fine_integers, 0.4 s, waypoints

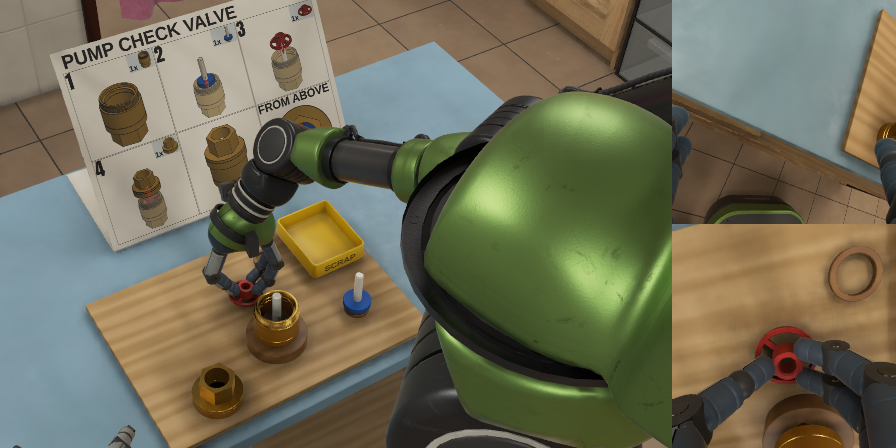R 664 -112 42, 0 0 -100, -38 -93 0, 13, tips 0 -15 145, 12 16 146, -12 15 146. L 534 256 100, 53 -27 -81, 6 -93 35, 126, tips 0 75 145, 12 -74 147, -12 -74 147. Camera -38 517 1128, 46 -53 -71, -73 -68 4
66410,-11183,4244,30811,-6068,-53,1340,0,-1511,14475,1151,1553,14625,-1152,1525,14592,53369,25579,10043,27019,2210,7529,12610,0,7519,14542,1151,-7410,14652,-1151,-7410,14652

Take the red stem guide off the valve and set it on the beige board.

66400,-11174,3524,30749,-6298,-94,1880,0,-1838,14536,1152,1886,14643,-1151,1829,14622,53383,25585,10035,27018,2206,7542,12610,0,7519,14542,1152,-7410,14652,-1152,-7410,14652
